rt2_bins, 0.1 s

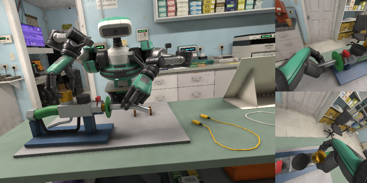R 665 -160 198, -4 1 -100, 76 -65 -4, 38, tips 10 18 124, 25 70 125, 7 72 125, -10 41 57, -22 41 51. L 676 60 133, 3 -60 -80, -100 5 -7, 14, tips 15 -31 124, 24 -59 125, 6 -61 125, -10 -43 56, -22 -42 51. Base. Camera 1233 111 329, -97 0 -26, 2 100 -9

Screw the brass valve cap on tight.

0 129 128 128 129 127 127 192 128 127 129 128 128 128 128 128 128 127 129 127 128 128 128 128 128 128 128 128 128 255 128 128 128 128 128 128 128 128 128 128 128 128 128 128 128 128 128 128
